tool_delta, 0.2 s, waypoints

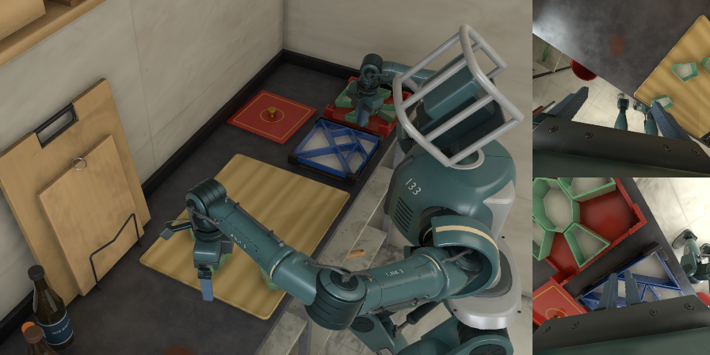R 295 1223 1646, -5 100 8, 61 10 -79, 13. L -112 1029 864, 0 100 0, 12 0 99, 110. Base. Camera 1301, 0 66 75, 100 0 0

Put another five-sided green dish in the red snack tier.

R445529498499497479500 L500500500
